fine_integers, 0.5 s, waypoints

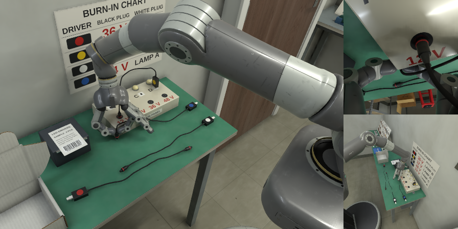R 664 103 32, -30 13 -94, -57 -82 7, 5, tips 0 -17 157, 30 110 168, 0 11 160, -30 111 168. Base. Camera 137 560 754, 42 -61 -67, -78 -62 8
66381,10282,3173,-29185,9274,5194,508,0,-1737,15750,3034,10960,16841,0,1101,16013,-3034,11079,16810,0,0,0

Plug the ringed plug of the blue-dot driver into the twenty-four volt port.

66794,10003,3126,-29189,9269,5168,0,0,-1529,15661,3034,10932,16863,0,853,15891,-3034,11009,16767,-2,0,-1
